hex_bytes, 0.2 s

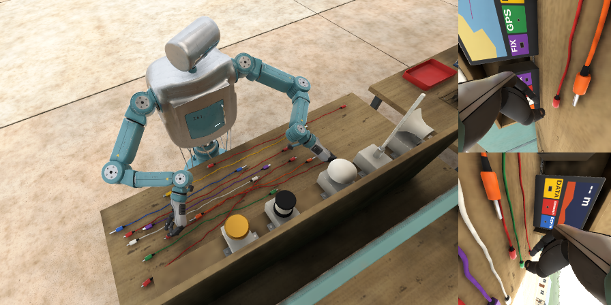R -310 938 294, -68 62 -39, 50 0 -87, 4, tips 16 33 123, 16 60 124, 6 44 73. L 407 939 631, 71 62 33, -42 0 91, 6, tips 16 -32 123, 16 -61 124, 6 -43 73. Base. Camera 995, -6 81 58, 100 7 0

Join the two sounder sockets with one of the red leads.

874805862800800800DD380080080080080080080080080087980485B800800800DC2800800800800800800800800800800800800
